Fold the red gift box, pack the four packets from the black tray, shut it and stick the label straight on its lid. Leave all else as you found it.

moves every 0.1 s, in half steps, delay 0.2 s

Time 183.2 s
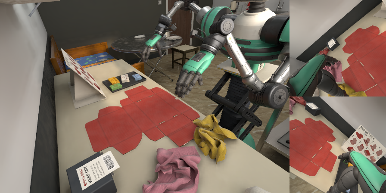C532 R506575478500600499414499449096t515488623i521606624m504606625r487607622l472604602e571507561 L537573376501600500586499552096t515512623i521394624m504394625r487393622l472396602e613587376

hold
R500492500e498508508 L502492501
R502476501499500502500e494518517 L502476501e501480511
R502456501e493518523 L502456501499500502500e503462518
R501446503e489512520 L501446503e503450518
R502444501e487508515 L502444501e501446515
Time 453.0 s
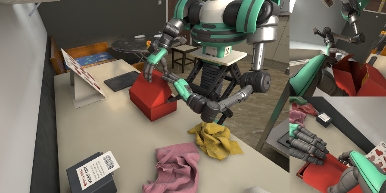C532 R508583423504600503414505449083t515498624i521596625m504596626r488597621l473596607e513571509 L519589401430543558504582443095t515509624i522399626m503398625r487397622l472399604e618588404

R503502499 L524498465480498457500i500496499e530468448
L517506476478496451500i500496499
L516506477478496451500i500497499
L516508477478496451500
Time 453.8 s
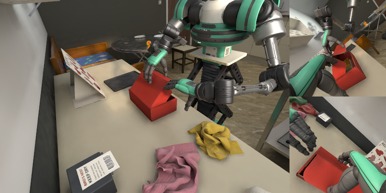C532 R508583423504600502414504449084t515498624i521596625m504596626r488597621l473596607e513571510 L529592387469588537548548426096t515512623i521397625m503394625r487393622l472395602e626576386

L491564515
L494554510
L498540503
L501524503500500500500m501499500
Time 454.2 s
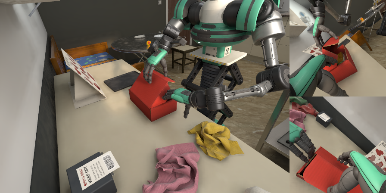C532 R508583423504600502414504449084t515498624i521596625m504596626r488597621l473596607e513571510 L529604389477591534551541425096t515512623i521397625m503394625r487393622l472395602e624577387

hold
hold
Li501498499
Lm501500501
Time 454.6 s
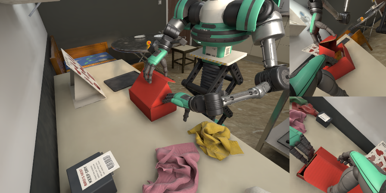C532 R508583423504600502414504449084t515498624i521596625m504596626r488597621l473596607e513571510 L528609389476591534551542425096t515512623i521396625m504393625r487393622l472395602e623578388

Li501497499
L499506502
L499510502
L501514503m500501500
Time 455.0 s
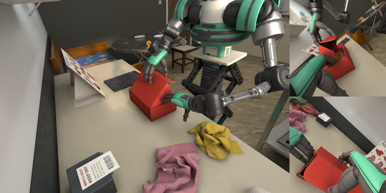C532 R508583423504600502414504449084t515498624i521596625m504596626r488597621l473596607e513571510 L528609389476591534551542425096t515512623i521395624m504393625r487393622l472395602e623578388

Rt500501501 L501514503m500502501
L500514504m500503501
L500516504i500501500m500504501
Li500502501m500505502
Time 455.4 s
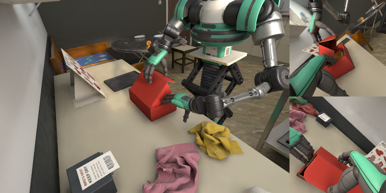C532 R509583423504600502414504449084t515498625i521596625m504596626r488597621l473596607e513571510 L528610389475590535551543425096t515512623i521392623m504390625r487393622l472395602e623578389

Lm500506502
Li500503501m501507502
Rt500500499
Li500504501m501508502
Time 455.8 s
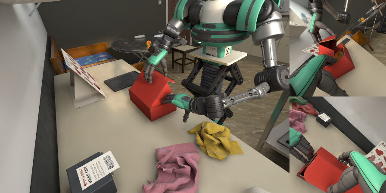C532 R509583423504600502414504449083t515498625i521596625m504596626r488597621l473596607e513571510 L528610389474590536551544426096t515512623i521392623m504390624r487393622l472395602e623579389

R495506497498500503500t501500499
R488518493495500509500 Lm501508502
R484528492494500510500 L499516502i501503501
R482532491495500509500 Lm500508502
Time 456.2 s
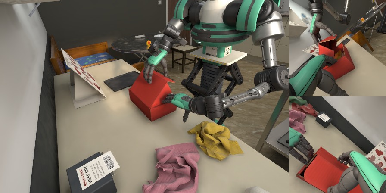C532 R508584423502600501414502449084t515497624i521596625m504596626r488597621l473596607e513571510 L528610390474590536550544426096t515512623i521394624m504392625r487393622l472395602e623579389

R483532489496500507500
R486534492495500509500 Li500503501m500509502
R491536495495500509500t501502501
R497536498496500507500 Li500504501
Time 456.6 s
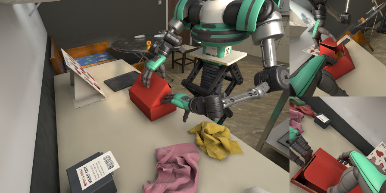C532 R505590421496600498414496449085t515497624i521596625m504596626r488597621l473596607e513573513 L528610390474590536550544426096t515512623i521394624m504392625r487393622l472395602e623579389

R502536501495500509500
R509536505493500512500t500505501 Lm500509503
R512532507496500507500i500499500
R512524507504500493500t500506501m500498500 Lm500509502
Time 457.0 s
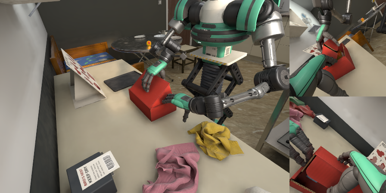C532 R505597421490599494415488449087t515495624i521597625m504597625r488597621l473596607e515575516 L528610390474590536550544426096t515512623i521395624m504393625r487393622l472395602e623579389

R510516506511500483500e499498494 L500506500i501502500m501509502
R509510505513500480500t500506501i500495501m500494500 L500486500i501501500
R509508505514500478500t500506501i500494501 L503470495t500495501i500506500m500503500r500506500l500504502
R512508507514500478500i500494501m499491501 L511460483t500489502i500509500m500499499r500511500l501508504
